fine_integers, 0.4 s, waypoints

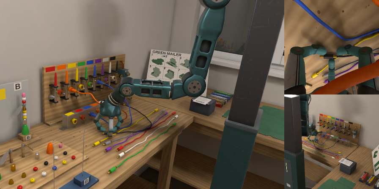R 402 131 852, 0 0 -100, -98 -19 0, 30, tips 0 -24 136, 20 12 136, -20 12 136. Base. Camera -167 1000 1403, 42 -85 -32, -88 -47 10
40234,13138,85205,24234,-19954,-66,3021,0,-2384,13649,2015,1164,13642,-2001,1155,13642,0,0,0

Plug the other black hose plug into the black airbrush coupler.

40131,13164,85201,24231,-19947,-74,1933,0,-1784,13649,1534,867,13647,-1520,858,13647,9,0,2
